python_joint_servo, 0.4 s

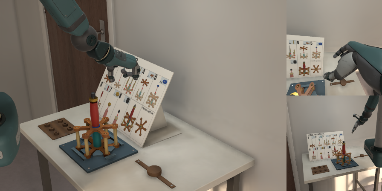R joints -23 13 135 -14 44, 498 220 1067, 9 49 -87, 98 -19 0, 40, tips 15 9 125, 16 85 125, 7 44 74. Torso joints 716. Camera 184 -971 1538, 28 87 -40, 95 -31 -3
arm.servo_j([-0.395, 0.224, 2.362, -0.248, 0.765])
arm.gripper.move(0.040)
arm.move_thumb(0.015, 0.009, 0.125)
arm.move_index(0.016, 0.085, 0.125)
arm.move_middle(0.007, 0.044, 0.074)
torso.move(0.716)

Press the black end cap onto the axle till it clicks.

finish()
